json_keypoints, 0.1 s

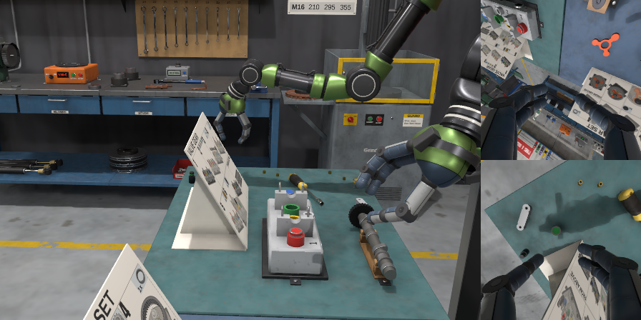R 665 -309 166, -1 0 -100, -94 34 1, 52, tips 0 -35 145, 12 34 146, -12 34 147. L 406 576 326, 62 -33 -72, -1 91 -42, 42, tips 0 30 145, 12 -29 147, -12 -29 147. Base. Camera 569 1191 585, 4 -95 -32, -100 -5 1
{"right": {"points": [665.8, -308.9, 286.3, 698.4, -321.0, 166.0, 631.2, -296.4, 166.6], "thumb": [0.0, -34.7, 145.0], "index": [11.5, 34.0, 146.4], "middle": [-11.5, 34.1, 146.5]}, "left": {"points": [331.8, 616.1, 412.0, 405.3, 604.6, 312.9, 405.9, 548.4, 339.2], "thumb": [0.0, 30.5, 145.5], "index": [11.5, -28.7, 146.5], "middle": [-11.5, -28.7, 146.5]}, "base": [0.0, 0.0, 0.000]}

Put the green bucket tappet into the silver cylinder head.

{"right": {"points": [673.7, -326.9, 230.4, 707.4, -340.3, 110.5, 640.6, -313.4, 110.4], "thumb": [0.0, -34.9, 145.0], "index": [11.5, 34.2, 146.4], "middle": [-11.5, 34.2, 146.5]}, "left": {"points": [331.8, 615.9, 412.1, 405.2, 604.5, 312.9, 405.8, 548.3, 339.2], "thumb": [0.0, 30.6, 145.2], "index": [11.5, -29.0, 146.6], "middle": [-11.5, -29.1, 146.6]}, "base": [-0.1, 0.0, 0.000]}
